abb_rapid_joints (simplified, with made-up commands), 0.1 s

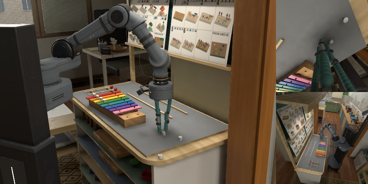R joints 6 73 54 92 -10 39 -54, 290 -421 30, 0 0 -100, -57 -82 0, 24. Torso joints 765. Base. Camera -839 -883 586, 85 43 -31, 44 -90 -4
MoveAbsJ [6.1,73.3,54.4,92.4,-10.4,38.6,-54.4], v10, fine, tool0;
g_MoveTo 23.6;
Set_torso [765.0];
Set_base [0.0,0.0,0.0];

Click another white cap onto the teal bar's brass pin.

MoveAbsJ [6.1,73.4,55.0,92.3,-10.2,38.0,-54.2], v30, fine, tool0;
